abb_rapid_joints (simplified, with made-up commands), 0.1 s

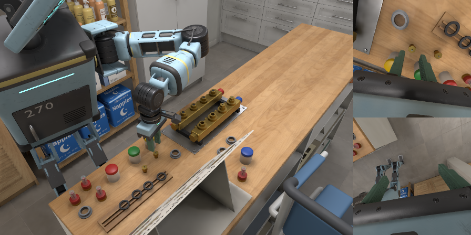R joints 40 132 6 116 -42 92 -157, 307 -394 345, 0 0 -100, 0 -100 0, 110. L joints 122 54 -104 126 -89 82 98, 394 223 71, 0 0 -100, 45 -90 0, 32. Torso joints 440. Base. Camera 989 -93 763, -62 43 -65, 59 80 -3
T_ROB_R: MoveAbsJ [39.5,132.4,5.9,116.5,-42.4,91.9,-157.0], v10, fine, tool0;
T_ROB_R: g_MoveTo 110.0;
T_ROB_L: MoveAbsJ [122.1,53.8,-103.7,126.4,-89.1,81.8,98.4], v10, fine, tool0;
T_ROB_L: g_MoveTo 32.1;
Set_torso [439.5];
Set_base [0.0,0.0,0.0];

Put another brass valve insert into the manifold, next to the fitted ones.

T_ROB_R: MoveAbsJ [39.5,132.5,5.9,116.4,-42.3,91.8,-157.0], v10, fine, tool0;
T_ROB_L: MoveAbsJ [119.9,53.6,-104.7,126.0,-91.7,80.3,98.4], v100, fine, tool0;
Set_base [-0.1,0.0,0.0];
